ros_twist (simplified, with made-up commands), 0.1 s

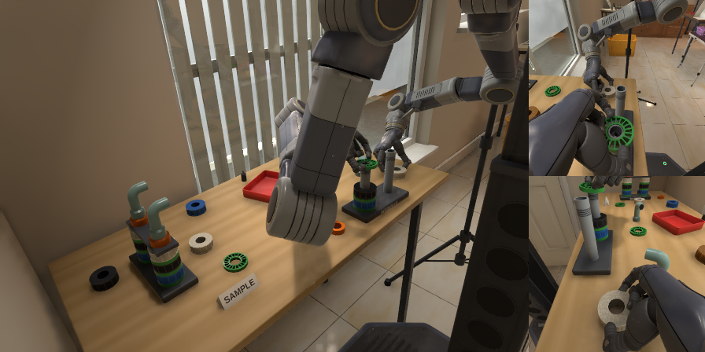R 270 -261 17, -56 21 -80, 35 94 0, 30, tips 15 16 113, 15 78 114, 6 44 67, -10 40 60, -21 40 54. L 226 -30 143, -56 -24 -80, -34 94 -4, 30, tips 17 -16 110, 15 -78 111, 6 -45 62, -10 -43 56, -22 -42 51. Base. Camera -208 634 534, 70 -54 -46, -65 -76 -9

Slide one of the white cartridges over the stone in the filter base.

right_twist: {linear: {x: 0.000, y: 0.000, z: 0.000}, angular: {x: 0.00, y: 0.00, z: 0.00}}
right_gripper: {position: 0.015}
right_thumb: {thumb_x: 0.000, thumb_y: 0.000, thumb_z: 0.000}
right_index: {index_x: 0.000, index_y: 0.000, index_z: 0.000}
right_middle: {middle_x: 0.000, middle_y: 0.000, middle_z: -0.014}
right_ring: {ring_x: 0.000, ring_y: 0.000, ring_z: 0.000}
right_little: {little_x: -0.002, little_y: 0.005, little_z: -0.009}
left_twist: {linear: {x: 0.001, y: -0.003, z: -0.020}, angular: {x: 0.00, y: 0.00, z: 0.00}}
left_gripper: {position: 0.016}
left_thumb: {thumb_x: 0.000, thumb_y: 0.000, thumb_z: 0.000}
left_index: {index_x: 0.000, index_y: 0.000, index_z: 0.000}
left_middle: {middle_x: 0.000, middle_y: 0.000, middle_z: 0.000}
left_ring: {ring_x: 0.000, ring_y: 0.000, ring_z: 0.000}
left_little: {little_x: 0.000, little_y: 0.000, little_z: 0.000}
cmd_vel: {linear: {x: 0.000, y: 0.000}, angular: {z: 0.00}}
